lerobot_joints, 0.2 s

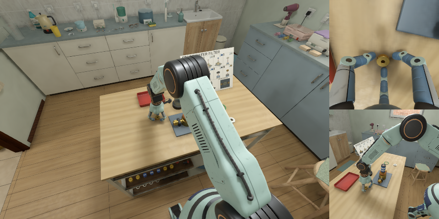R joints -7 53 83 -1 39 -152, 567 75 818, 0 0 -100, -94 33 0, 44, tips 0 -30 146, 26 15 146, -26 15 147. Torso joints 306. Base. Camera 43 187 1553, 60 -19 -77, -30 -96 0
{"j1.pos": -7.3, "j2.pos": 53.3, "j3.pos": 82.6, "j4.pos": -1.4, "j5.pos": 38.6, "j6.pos": -152.4, "grip.pos": 31, "thumb_x.pos": 0.0, "thumb_y.pos": -30.3, "thumb_z.pos": 146.2, "index_x.pos": 25.5, "index_y.pos": 15.0, "index_z.pos": 146.3, "middle_x.pos": -26.1, "middle_y.pos": 14.7, "middle_z.pos": 146.7, "t1.pos": 306.0, "forward.pos": 0.0, "left.pos": 0.0, "turn_left.pos": 0.0}

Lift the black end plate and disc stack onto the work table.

{"j1.pos": -7.2, "j2.pos": 49.9, "j3.pos": 83.8, "j4.pos": -1.3, "j5.pos": 40.7, "j6.pos": -152.6, "grip.pos": 39, "thumb_x.pos": 0.0, "thumb_y.pos": -36.3, "thumb_z.pos": 146.1, "index_x.pos": 31.3, "index_y.pos": 17.8, "index_z.pos": 146.2, "middle_x.pos": -30.7, "middle_y.pos": 18.4, "middle_z.pos": 146.4, "t1.pos": 306.0, "forward.pos": 0.1, "left.pos": 0.0, "turn_left.pos": 0.0}
